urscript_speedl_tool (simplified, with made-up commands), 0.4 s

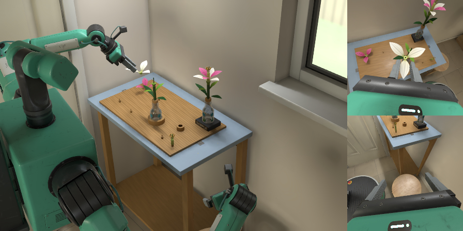R 124 1116 1177, -19 62 76, 92 -16 35, 110. L -201 937 1763, 63 77 11, 17 1 -99, 27. Base. Camera 1209, -2 56 83, 100 3 0

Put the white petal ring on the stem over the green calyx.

right: speedl(in_tool([0.000, 0.000, 0.000, 0.00, 0.00, 0.00]), a=5)
right: rq_move(0)
left: speedl(in_tool([0.009, 0.020, 0.006, -0.01, 0.00, 0.01]), a=5)
left: rq_move(198)
set_base([0.000, 0.000, 0.000])
